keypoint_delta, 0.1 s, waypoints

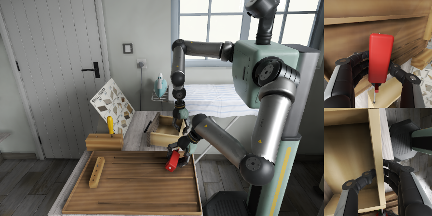R 103 665 1117, 7 100 0, 97 -7 -23, 8, tips 0 -11 142, 23 14 146, 0 14 147, -23 15 147. L 46 676 866, -55 83 12, -80 -56 20, 35, tips 0 28 145, 23 -25 146, 0 -25 146, -23 -25 146. Base. Camera 725, -1 42 91, 100 2 0

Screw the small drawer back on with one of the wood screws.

R498506496505499495489500498t500530482i500479491m500478491r500479491 L503499507510505501487490507t500464483i500518494m500519494r500520494 B500500500
